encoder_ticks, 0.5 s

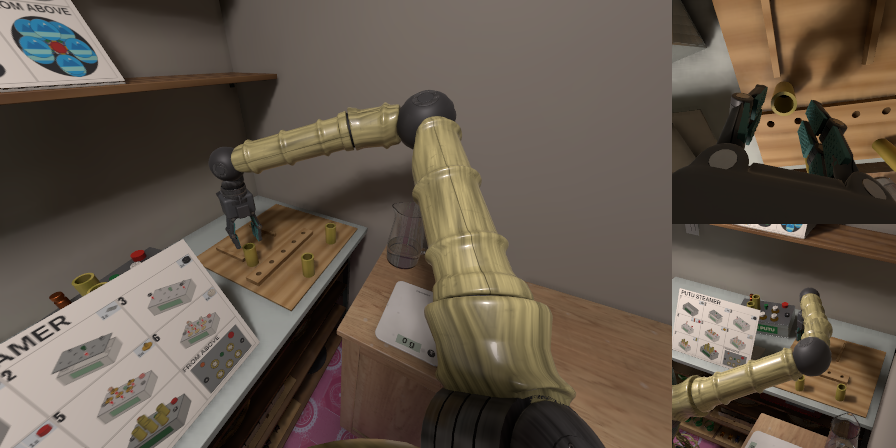R joints 123 39 55 99 -66 -75 49, 768 -194 119, -1 0 -100, 0 -100 0, 53. Torso joints 537. Base. Camera 121 -54 575, 66 -50 -56, -60 -80 0
3443,2489,2672,3172,1297,1200,2602,53,537,0,0,2048

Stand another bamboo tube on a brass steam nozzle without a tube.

3415,2487,2657,3182,1272,1236,2613,53,537,0,0,2048
